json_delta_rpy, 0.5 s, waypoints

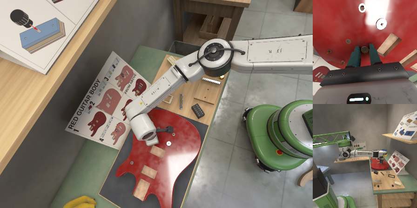R 938 28 925, 0 0 -100, -19 98 0, 28. Base. Camera 804 160 1678, 13 -37 -92, -98 8 -18

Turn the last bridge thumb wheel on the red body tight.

{"arm": {"position": {"x": 0.7, "y": 0.5, "z": -0.3}, "rotation": {"roll": 0.2, "pitch": 0.1, "yaw": 2.6}, "grip": 0.14}, "base": {"forward": 0.1, "left": 0.1, "turn_left": 0.0}}
